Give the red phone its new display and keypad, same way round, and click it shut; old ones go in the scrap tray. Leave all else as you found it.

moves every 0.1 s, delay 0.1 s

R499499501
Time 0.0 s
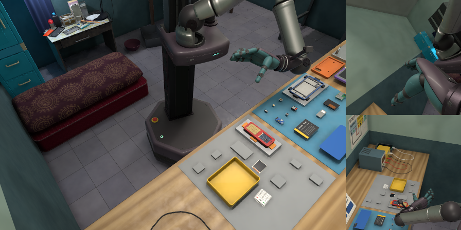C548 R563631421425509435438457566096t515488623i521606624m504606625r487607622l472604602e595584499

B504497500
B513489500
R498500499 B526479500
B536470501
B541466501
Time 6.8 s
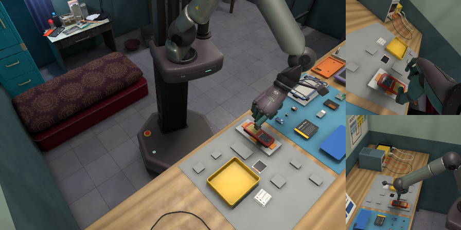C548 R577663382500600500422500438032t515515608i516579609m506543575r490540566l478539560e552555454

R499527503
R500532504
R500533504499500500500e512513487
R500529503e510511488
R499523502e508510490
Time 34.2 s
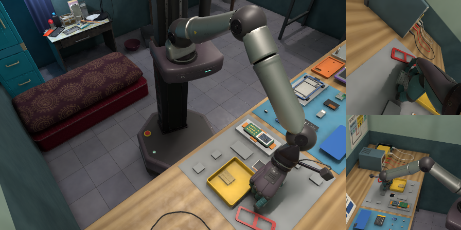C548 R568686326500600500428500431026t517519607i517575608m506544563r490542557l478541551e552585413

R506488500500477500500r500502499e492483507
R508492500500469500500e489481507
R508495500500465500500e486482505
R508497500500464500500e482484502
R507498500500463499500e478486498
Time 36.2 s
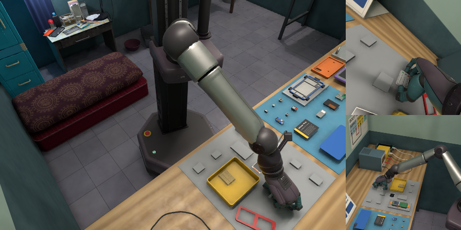C548 R579686325500600500563500422026t517519607i517575608m506545563r490543556l478542551e504589397

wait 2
Rt500509497i501491497
Rt500499500i500499500
Rt499498501i500502500
Rt499495503i499505501
Ri499506503m500500501
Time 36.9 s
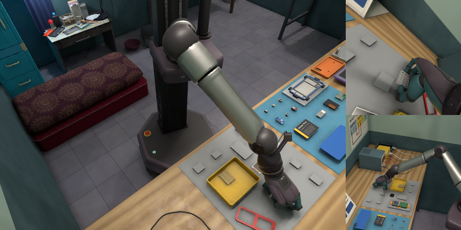C548 R579686325500600500563500422028t516518608i517576608m506545563r490543556l478542551e504589397

Rm500499504r500499502l500499501
Rt500497501
Rt500497501l500500501
Rt500497501r500499502l501500502
Rt500497501
Rr500500501
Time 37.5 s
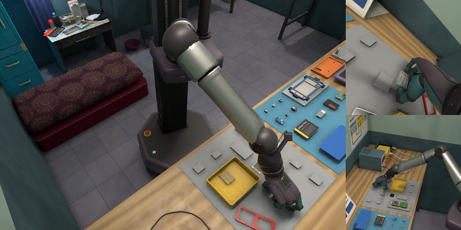C548 R579686325500600500563500422032t516515610i516580610m506544567r490542558l478541553e504589397

Rt500496501i500502501
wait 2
R499496501500503500500i499502500
R499491501499506499500
R499489502497514498500
R500488502494520497500t500501500i500499500m500500502r500500502l500499501
R500491502492525495500t499502499m500500505r500499504
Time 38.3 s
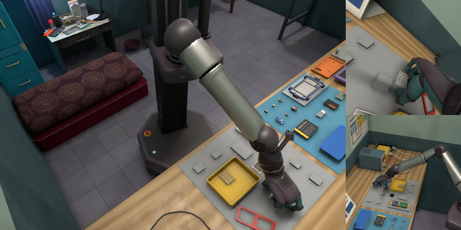C548 R579684325501600498556498417037t516511611i515582611m506544567r490542559l479541554e510583400

R499491501492527494500m500500506r500499504l500500502
R498491501492527493500t500501499r500498503l500500502e592476545
R498489500493530492500m500500503r500499503e586487545
R499488500494533492500l500500502
R499489500495536492500
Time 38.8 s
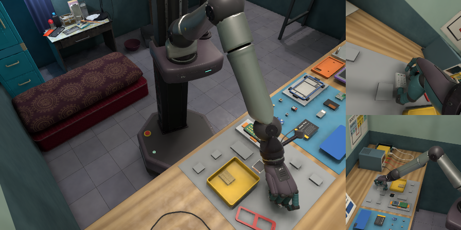C548 R579682325506599488522487403034t515513610i515581611m506543573r490540565l478540556e542573417

R499490500498538492500r500500501l500500502
R498493500501539494500l501499502
R498493500505539495500
R498495501508538497500e501513489
R498494502511538499500e504518487
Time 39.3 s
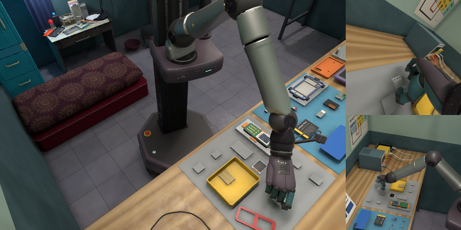C548 R579678324508598483470486405034t515513610i515581611m506543574r490540566l479539559e547574418

R497495503512537501500
R497495504513537502500
R496499506512532502500
R495502507509526502500
R496504506506517502500
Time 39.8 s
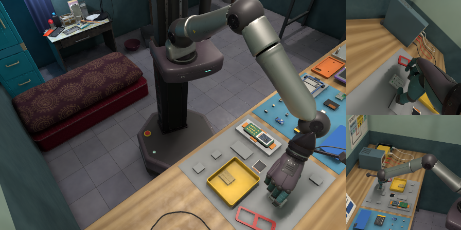C548 R578677325502600495432498427034t516513610i515581611m506543574r490540566l479539559e550582414

hold
R498501502
hold
hold
hold
hold
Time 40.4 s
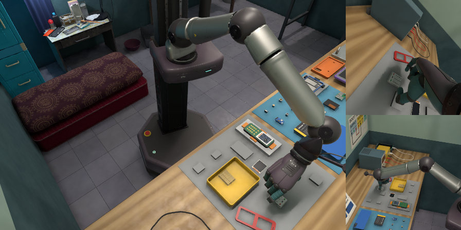C548 R577678327500600500422500438034t516513610i515581611m506543574r490540566l479539559e551587411

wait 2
R501506498i500499500
R502512495500499499500t500505500i501494499m500500499r500500499l500500499
R503518493t501503497i501497496m500500501r499500500l500500501
R503520494t500506500i501494499m500500499r500500499l500500499
R502517496500499500500t500511497i501490496m500500497r500500497l500500498
R501514498t500499499i500502499m499500500r500500501l500500501
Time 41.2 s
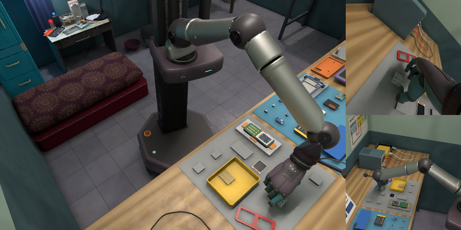C548 R578682325500600500422500437028t516517608i516576608m506543574r490540566l479539559e552591409

R500508499m500500501r500500501l500500501
hold
hold
hold
R499499501t501506499i501495500
hold
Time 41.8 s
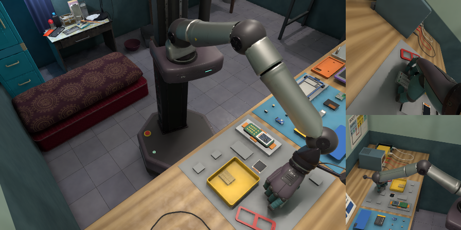C548 R579686324500600500423500437029t516516607i516578607m506543574r490540566l479539559e553594408

hold
Ri500495500
Rt500501500i500495500
hold
Rt499496500i500495500
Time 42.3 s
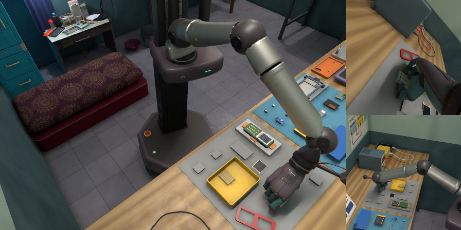C548 R579686324500600500423500437019t517523606i517569607m506543574r490540566l479539559e553593408

Ri500496500
Ri500495500
Ri501495500
hold
Rt500503500i500498499
